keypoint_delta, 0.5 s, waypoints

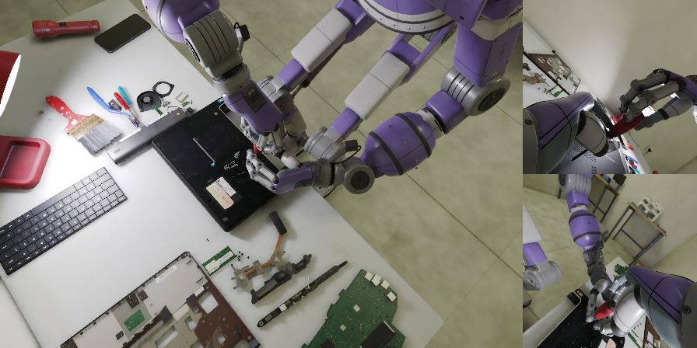R 44 627 402, -1 100 -5, 80 -2 -59, 40, tips 15 19 124, 24 74 125, 6 74 125, -10 40 66. L 38 681 398, -80 2 60, 60 5 80, 9, tips 16 -30 125, 21 -55 125, 4 -54 125, -10 -35 99. Base. Camera 788, 7 89 45, 100 -8 0

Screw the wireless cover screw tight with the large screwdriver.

R499499498502497440503502562t500500500i500500500r500500500 L500500500497500496503501503t500500499i501501500m500501499r501501499 B500500500
